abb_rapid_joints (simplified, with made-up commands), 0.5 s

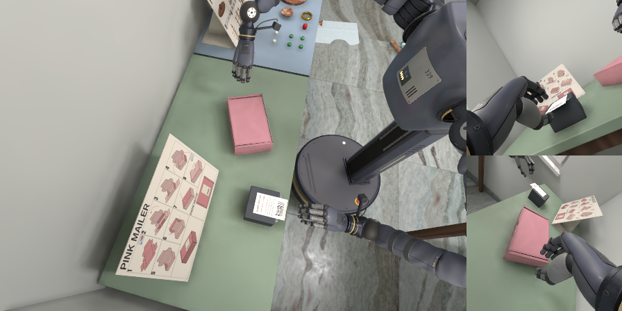R joints 103 42 -126 75 -31 49 104, 597 -216 168, 1 3 -100, 20 98 3, 31, tips 15 24 125, 21 70 125, 4 70 125, -12 71 122, -28 72 109. L joints 42 80 -106 112 -92 -65 155, 436 328 104, 81 -24 -54, -51 15 -84, 31, tips 15 -24 124, 21 -70 125, 4 -70 125, -12 -70 122, -28 -73 109. Torso joints 691. Base. Camera 696 470 973, -3 -38 -92, -100 6 1
T_ROB_R: MoveAbsJ [102.6,42.3,-125.8,74.5,-31.0,48.9,104.4], v10, fine, tool0;
T_ROB_R: g_MoveTo 30.8;
T_ROB_R: Set_thumb [14.8,24.0,124.5];
T_ROB_R: Set_index [20.7,69.7,125.2];
T_ROB_R: Set_middle [4.0,69.9,125.4];
T_ROB_R: Set_ring [-12.3,70.8,121.8];
T_ROB_R: Set_little [-28.0,72.2,109.0];
T_ROB_L: MoveAbsJ [41.5,80.4,-106.0,111.7,-91.9,-65.3,154.5], v10, fine, tool0;
T_ROB_L: g_MoveTo 31.2;
T_ROB_L: Set_thumb [14.8,-23.8,124.2];
T_ROB_L: Set_index [21.1,-69.8,125.4];
T_ROB_L: Set_middle [4.1,-70.1,125.2];
T_ROB_L: Set_ring [-12.5,-70.0,122.0];
T_ROB_L: Set_little [-27.7,-72.7,109.3];
Set_torso [690.8];
Set_base [0.0,0.0,0.0];

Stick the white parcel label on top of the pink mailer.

T_ROB_R: MoveAbsJ [102.7,42.2,-125.8,74.5,-31.0,49.0,104.5], v10, fine, tool0;
T_ROB_R: g_MoveTo 31.2;
T_ROB_R: Set_thumb [14.5,23.3,124.7];
T_ROB_R: Set_index [20.7,69.9,125.2];
T_ROB_R: Set_middle [4.0,70.1,125.5];
T_ROB_R: Set_ring [-12.4,70.7,121.8];
T_ROB_R: Set_little [-27.9,72.0,109.0];
T_ROB_L: MoveAbsJ [46.3,71.5,-108.0,102.5,-89.4,-63.7,156.1], v150, fine, tool0;
T_ROB_L: Set_thumb [15.1,-24.0,124.3];
T_ROB_L: Set_middle [4.1,-70.0,125.7];
T_ROB_L: Set_ring [-12.5,-70.9,122.0];
T_ROB_L: Set_little [-27.7,-72.0,109.3];
Set_torso [689.9];
